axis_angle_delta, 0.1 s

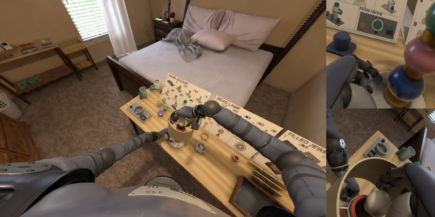R 466 -44 297, 0 -1 -100, 45 89 -1, 54, tips 15 12 124, 24 81 125, 6 81 125, -10 40 66, -21 39 59. L 473 -12 39, -13 -77 -63, -98 18 0, 33, tips 18 -14 125, 16 -80 125, 6 -43 73, -9 -41 65, -22 -39 58. Base. Camera 123 12 856, 60 10 -79, 16 -99 0

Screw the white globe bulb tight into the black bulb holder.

right position: 0.2 0.0 0.1; rotation: 0.02 0.02 1.00 25.3; gripper: 5.4; thumb: 0.0 0.0 0.0; index: 0.0 0.0 0.0; middle: 0.0 0.0 0.0; ring: 0.0 0.0 0.0; little: 0.0 0.0 0.0
left position: -0.1 0.1 -0.3; rotation: 0.83 0.55 -0.06 0.4; gripper: 3.8; thumb: -0.2 0.3 0.0; index: -0.2 -0.4 0.0; middle: 0.0 0.0 0.0; ring: 0.0 0.0 0.0; little: 0.0 0.0 0.0
base: 0.0 0.0 0.0
